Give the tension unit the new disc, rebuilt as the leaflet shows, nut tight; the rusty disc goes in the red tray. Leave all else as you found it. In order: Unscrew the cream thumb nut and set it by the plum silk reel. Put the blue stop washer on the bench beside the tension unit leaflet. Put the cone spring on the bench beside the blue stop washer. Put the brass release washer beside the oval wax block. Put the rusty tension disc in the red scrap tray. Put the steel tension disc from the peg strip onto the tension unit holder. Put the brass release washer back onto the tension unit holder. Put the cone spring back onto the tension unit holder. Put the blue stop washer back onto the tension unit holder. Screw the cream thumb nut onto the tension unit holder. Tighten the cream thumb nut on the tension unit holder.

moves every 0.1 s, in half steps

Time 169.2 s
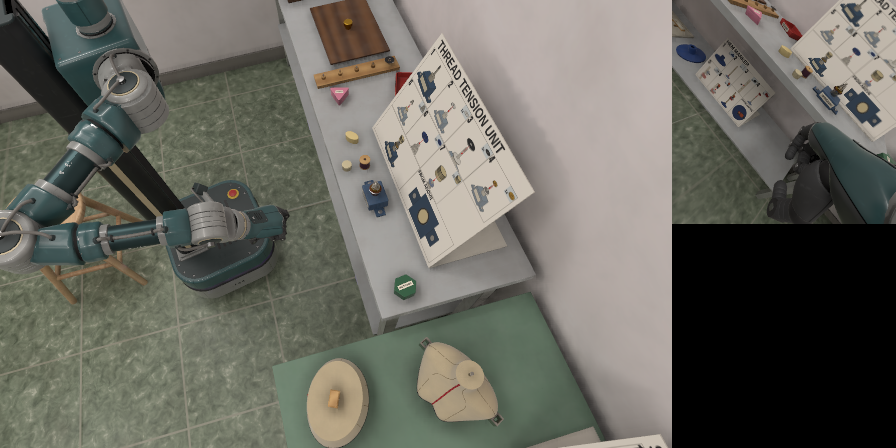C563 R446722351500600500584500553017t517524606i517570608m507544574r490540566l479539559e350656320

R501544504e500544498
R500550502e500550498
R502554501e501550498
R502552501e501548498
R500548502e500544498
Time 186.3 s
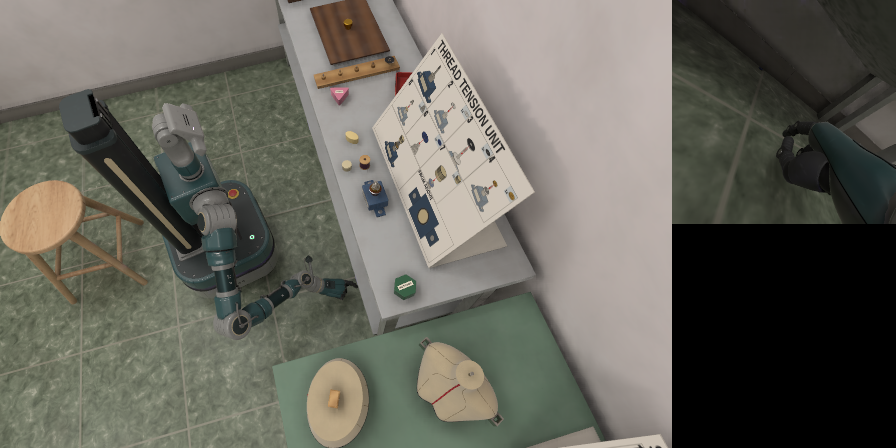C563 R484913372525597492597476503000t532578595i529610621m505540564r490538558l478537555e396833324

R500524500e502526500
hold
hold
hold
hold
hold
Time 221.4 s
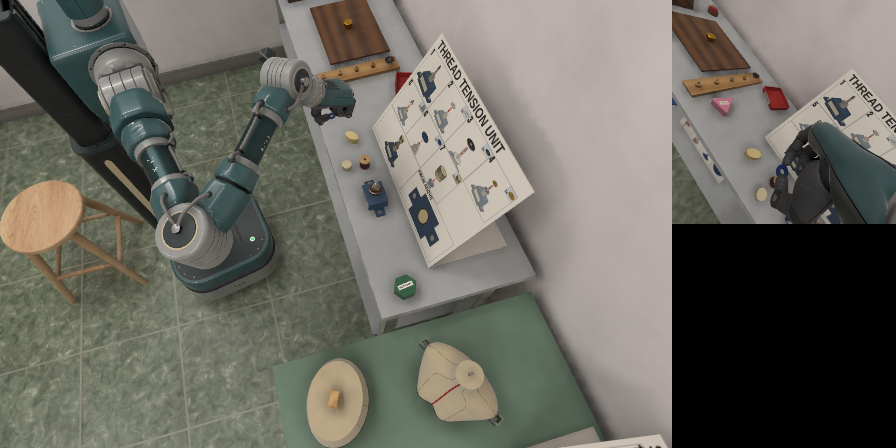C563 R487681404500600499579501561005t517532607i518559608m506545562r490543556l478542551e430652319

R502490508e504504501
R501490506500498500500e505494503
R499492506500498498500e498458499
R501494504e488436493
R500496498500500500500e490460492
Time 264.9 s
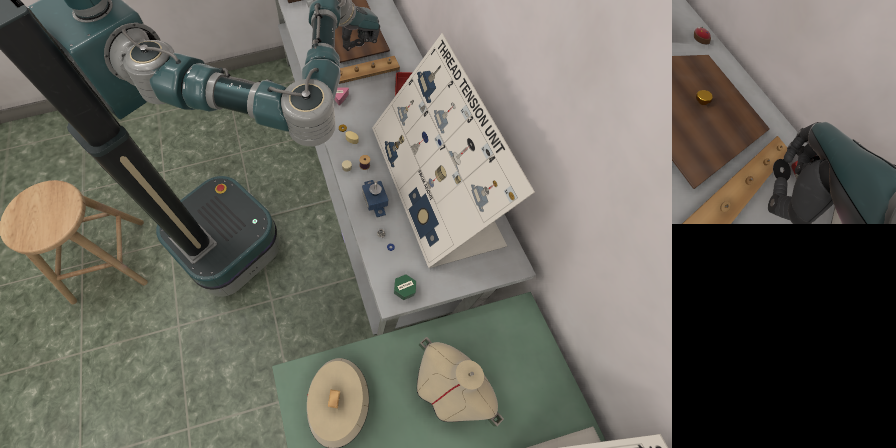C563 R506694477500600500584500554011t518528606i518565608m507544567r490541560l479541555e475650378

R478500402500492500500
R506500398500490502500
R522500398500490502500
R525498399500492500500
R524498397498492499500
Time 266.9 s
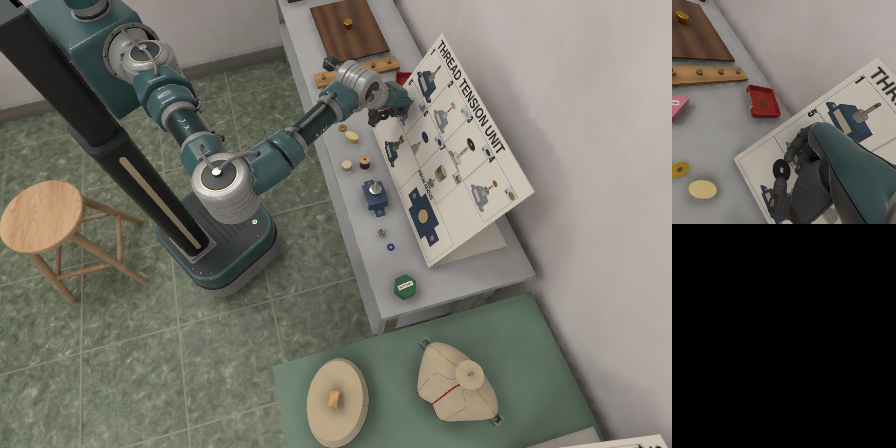C563 R518694412500600499574500567012t518527607i518565608m507544567r490541560l479541555e442647337

B482483455
B478480446
B480481449
B485486462
B493493482
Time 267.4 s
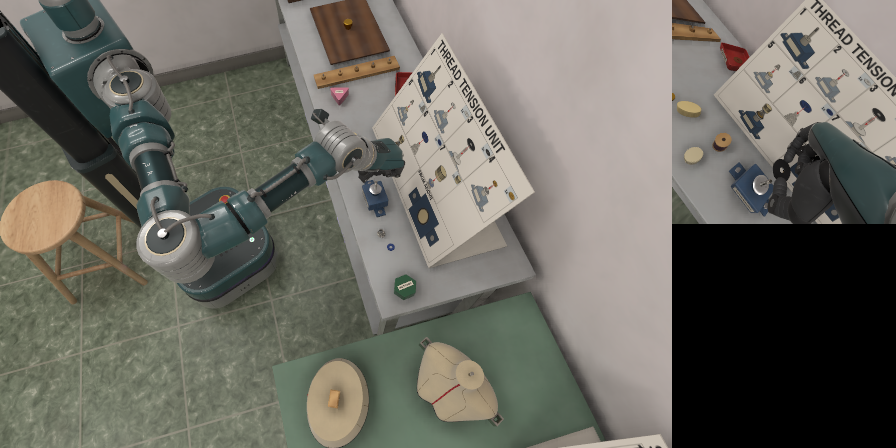C563 R511694371501600500585499553012t518527607i518565608m507544567r490541560l479541555e424647312

hold
hold
hold
hold
hold
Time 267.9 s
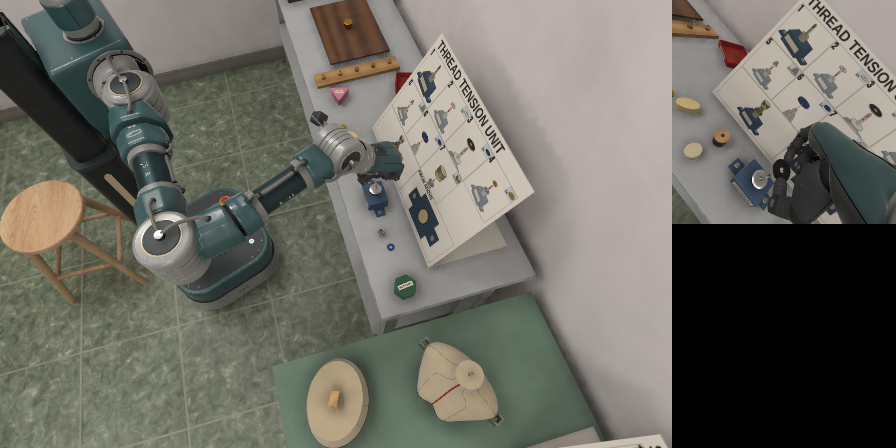C563 R511694371500600499585500553012t518527607i518565608m507544567r490541560l479541555e424647311

hold
hold
hold
R499512504
R498524507
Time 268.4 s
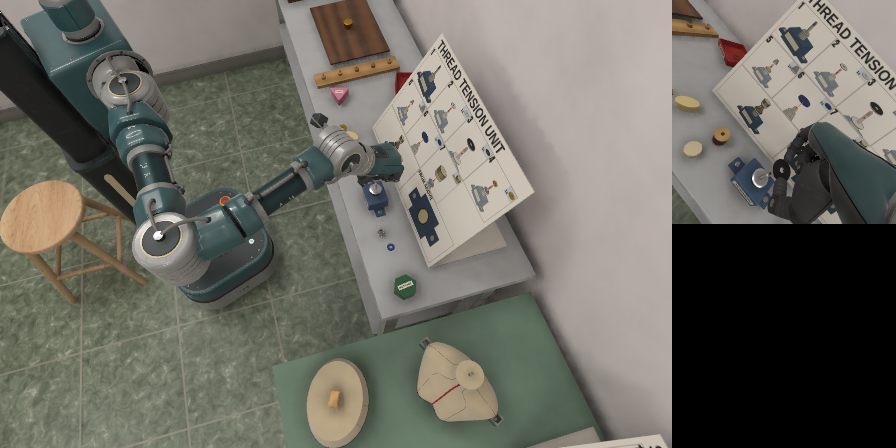C563 R511695371501600500585500553012t518527607i518565608m507544567r490541560l479541555e424647311

R497528505
R497524503
R498514500
hold
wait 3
R497498503
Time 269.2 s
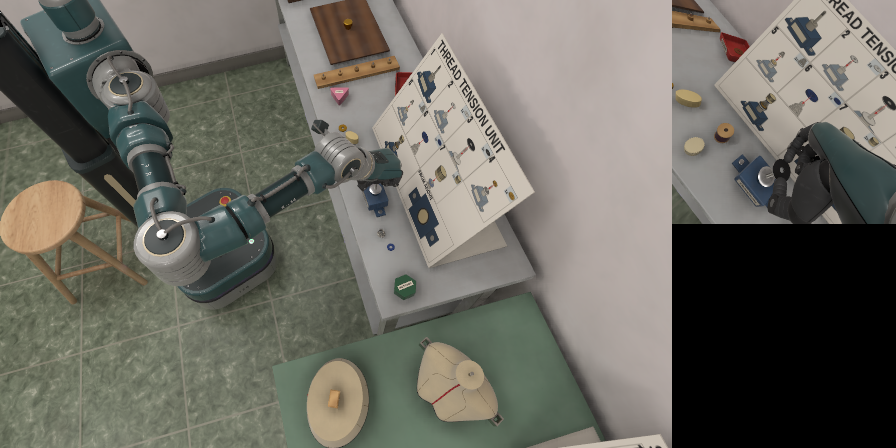C563 R511700371500600500585500553012t518527607i518565608m507544567r490541560l479541555e424647311

R497500505
hold
hold
hold
R498502499
R497508497
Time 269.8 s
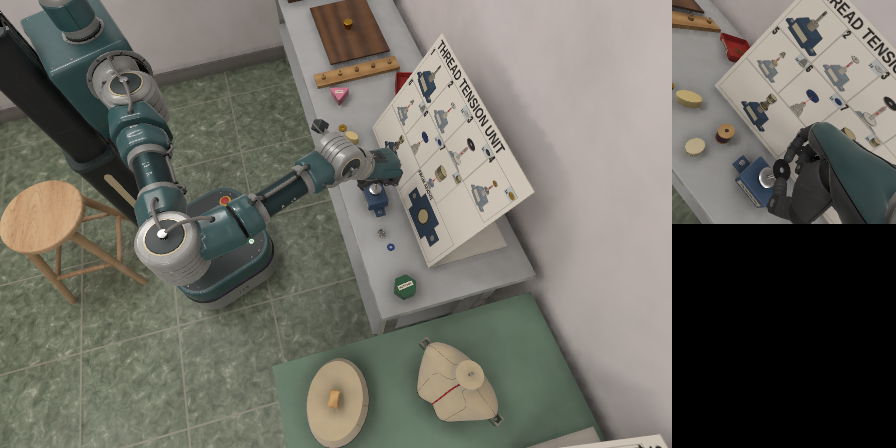C563 R511701372501600500585500553012t518527607i518565607m507544567r490541560l479541555e424647311

R497514497
R498518500
R499524502
R496530501
R496530501
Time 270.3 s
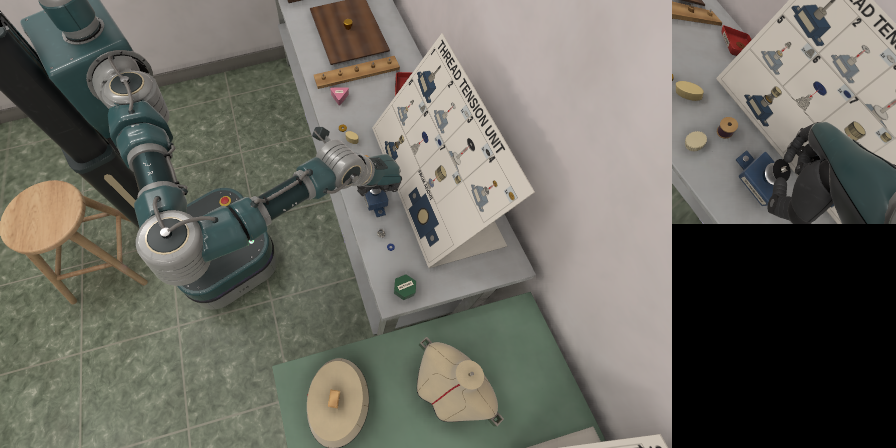C563 R511706371500600499585500553012t518527607i518565607m507544567r490541560l479541555e424647311

R496524501
R496514501
hold
hold
hold
Rt500501499i500498499
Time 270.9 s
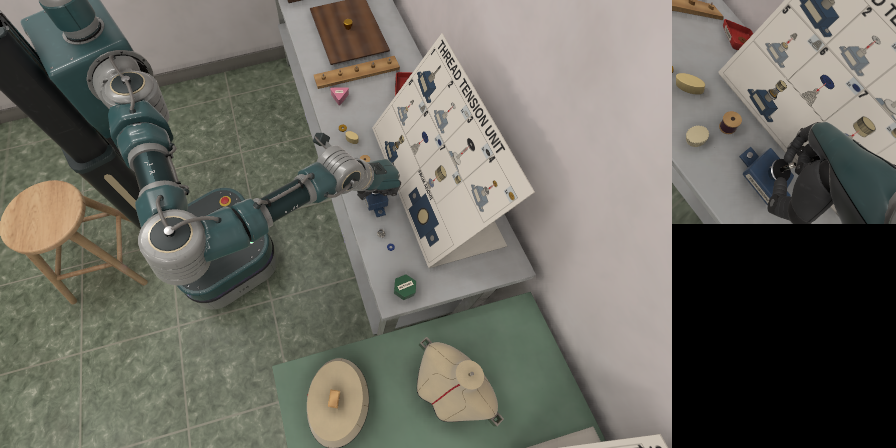C563 R511710371501600499585500553012t518527607i518565607m507544567r490541560l479541555e425647311

Rt501500500i500499500
Rt500499500i500501500
R499494502t500498500i500502500
R499476502t499497500i500503500
R496458507t499496500i499504500m500500501r500500501
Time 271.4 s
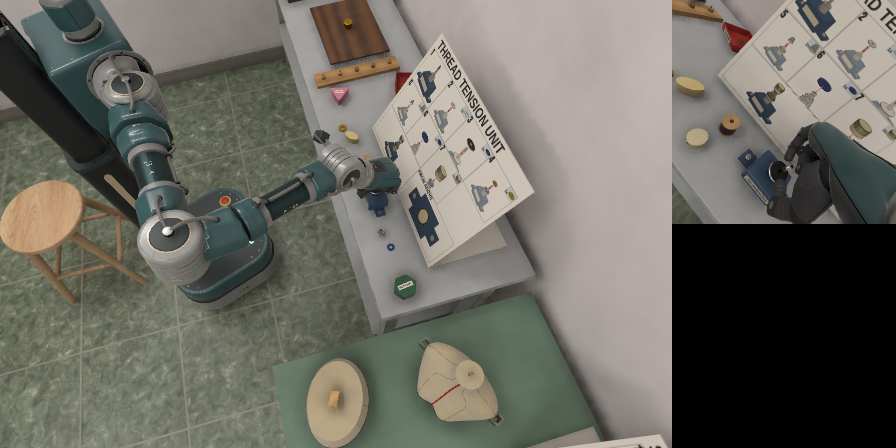C563 R511708371500600499585500553015t518525606i518567608m507544567r490541560l479541555e425647311

R485450532500498500500t499496500i499505500m500500504r500500502l500499502
R476454563m500500505r500499503l500498503
R469470590500500502500m500500505r500499503l500499504
R464488606r500500502
R461498610r500500502
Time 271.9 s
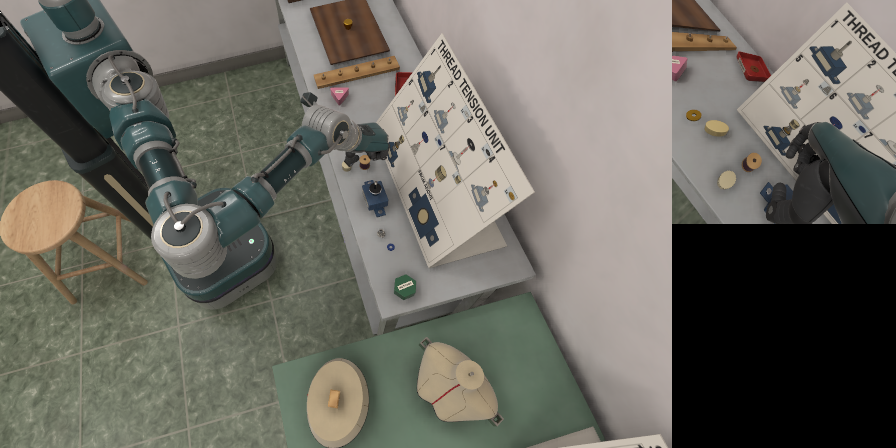C563 R505700391500600500585500553021t517521606i517572608m507544573r490540564l478539559e430647314

R461500610r500500502l501500501
R461500608502498500500m500500501r500500502
R461500608
R460504607
R463516600e568510558
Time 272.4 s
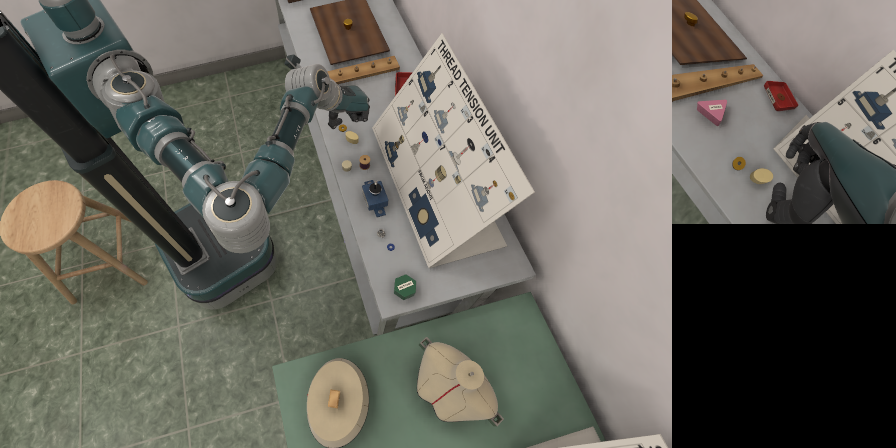C563 R496700420500600500584500554021t517521606i517572608m507544574r490540566l479539559e447650326

R472544571e549510548
R481568540e528512530
R489568515500500502500
R495548505
R496524501
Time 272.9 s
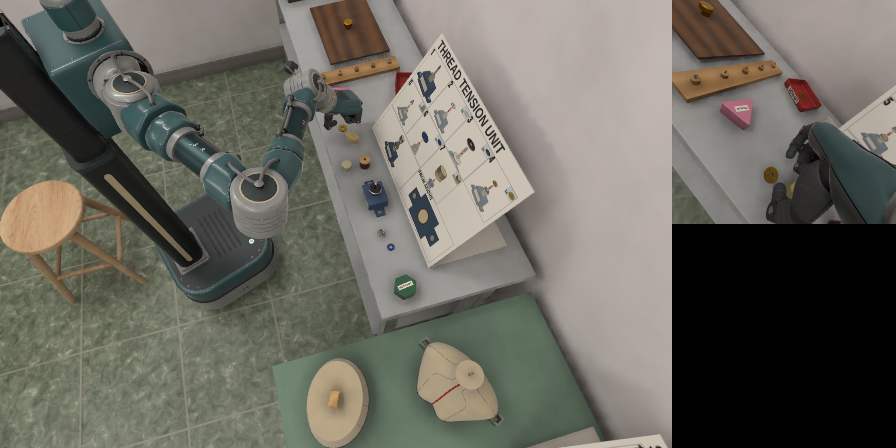C563 R493714428499600500584501554021t517521606i517572608m507544574r490540566l479539559e455653334

hold
R498500500
hold
hold
R500510500500500498500
R502520501
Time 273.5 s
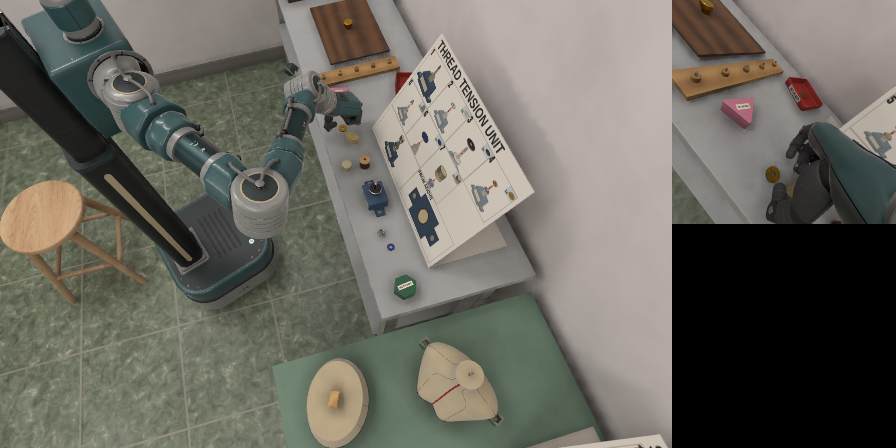C563 R493715428499600500584500554021t517521606i517572608m507544574r490540566l479539559e456653334

R500528502
R498528500
R496524501
R498516500
R498508500
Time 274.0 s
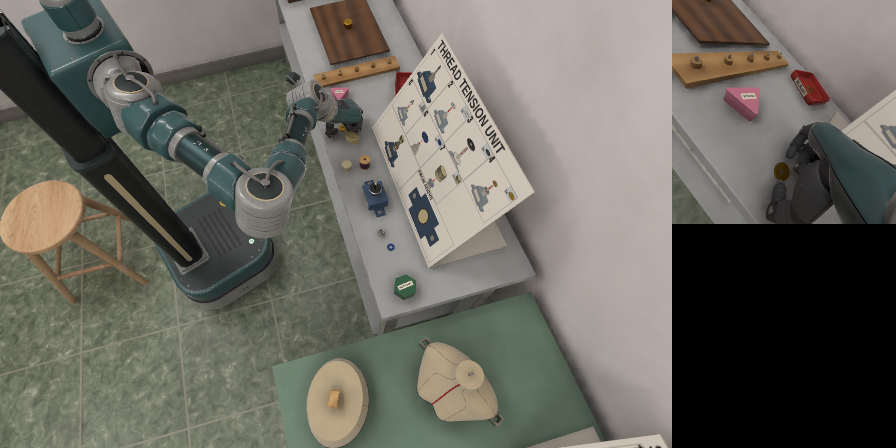C563 R493722428500600500584500554021t517521606i517572607m507544574r490540566l479539559e456655335

hold
hold
R496502499500502500500t500505500i500496501
R494504499
Ri500495500
R496504499i501495500
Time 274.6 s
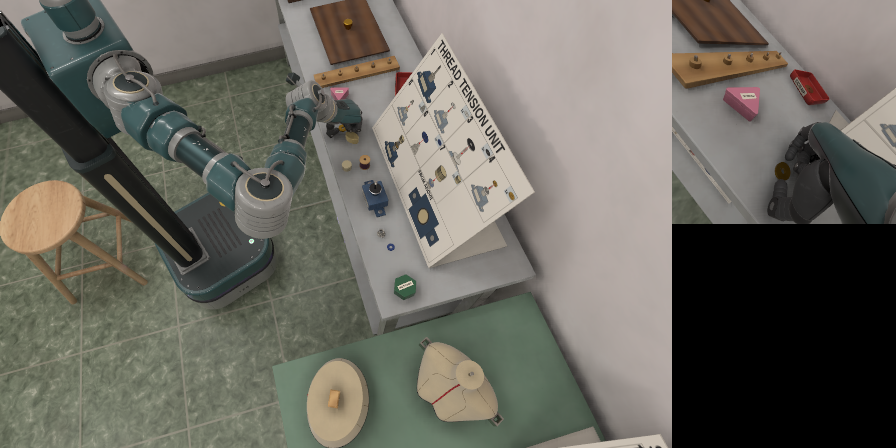C563 R493722428500600501585499553015t517526606i517568607m507544574r490540566l479539559e456655335

R496504499498498500500t501502500
Ri501496500
Rt500503501i500496501
Rt500504501i500496501
Ri500496501
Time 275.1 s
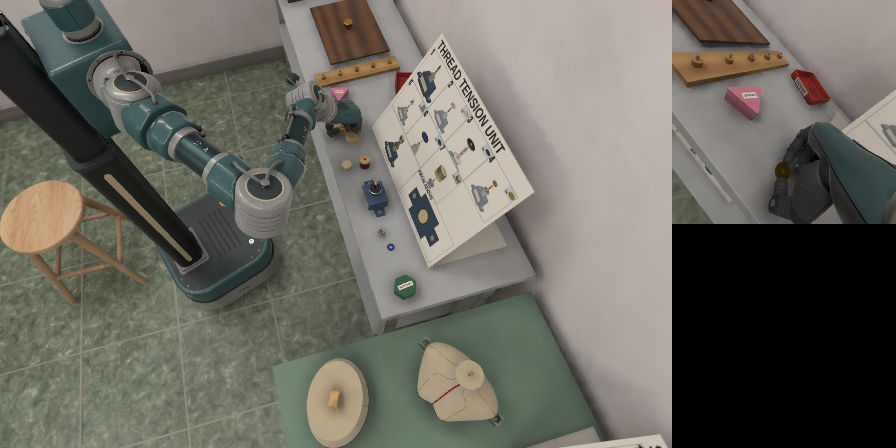C563 R493722428500600500584500554009t517528607i518562608m507544574r490540566l479539559e456655335

Rt500501499i500499499
Rt501503498i501497498m500500498r500501498l500500498
Rm500500497r500500497
Rm500500497r500500497l500500497
R498502500m500500497r500500497
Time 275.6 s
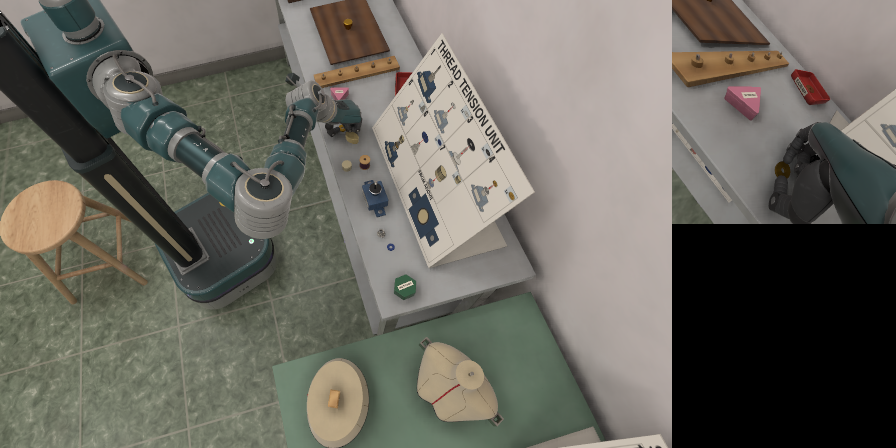C563 R493722428500600500584500554008t518530606i518562607m507544571r490540563l479539557e456655335

R498492500t500503498i501495498m500500497r500500497l501501498
R498480500
R498458500t500505497i501492497m500500497r500500497l501501498
R496440499
R499422496t500505498m500500497r500501497l500500498
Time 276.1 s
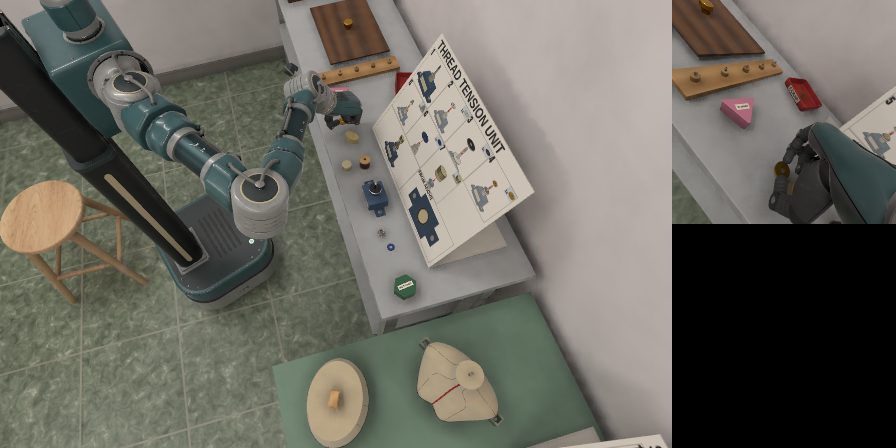C563 R493713427500600500584500554008t518530607i518562608m507544567r490540559l479540554e455653334

R503416487
R511432460m500500497r500501498l500500498
R520456431
R529478408
R531492400m500501499r499501499l500501499
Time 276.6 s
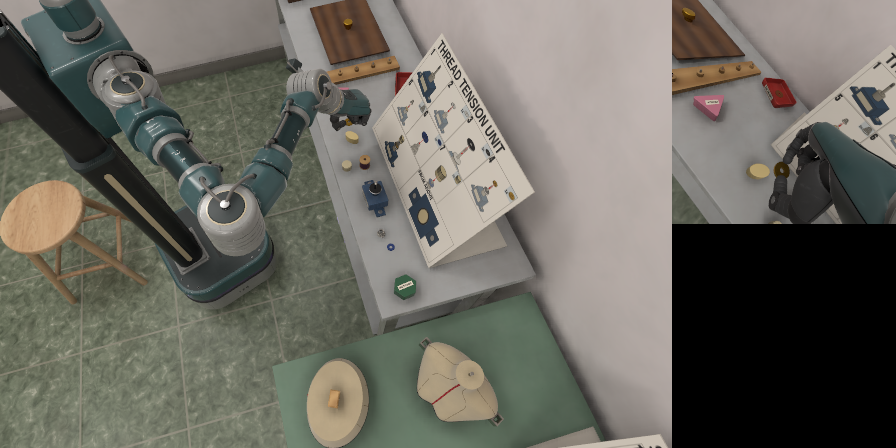C563 R498700411500600500584500554008t518530607i518562608m507544564r490541557l479540552e446649324

R533498397
R533500399500502498500
R533500399e444494464
R531500400e448500472
R532498404
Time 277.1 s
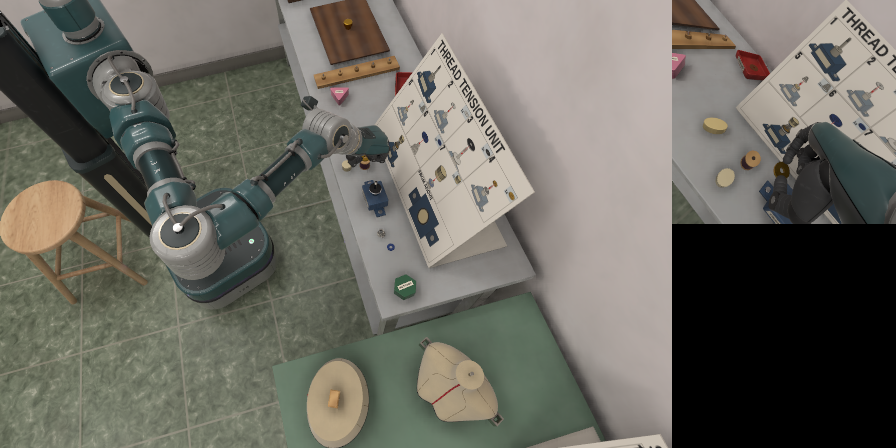C563 R507701385500600500585500553008t518530607i518562608m507545563r490542556l478541551e429647314

R528498411
R520498431
R513498453
R505498480
R501500494
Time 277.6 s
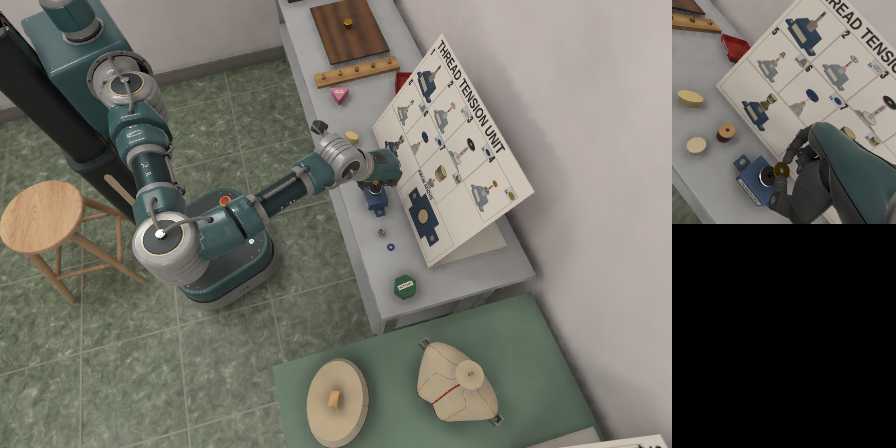C563 R511701371500600500585500553008t518530607i518562608m507545563r490542556l478541551e424647311

hold
hold
R499502502
R501508504
R501512504
R499516502
